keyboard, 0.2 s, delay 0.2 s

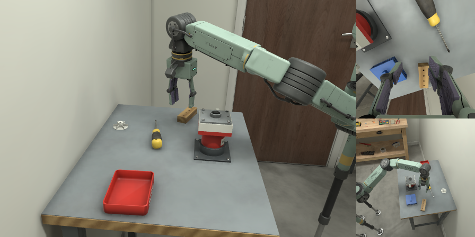R 29 358 899, 6 99 12, -87 -1 50, 54. Base. Camera 473, 2 43 90, 100 -4 0

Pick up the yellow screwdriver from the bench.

> a7 f11 s2 i1 q10
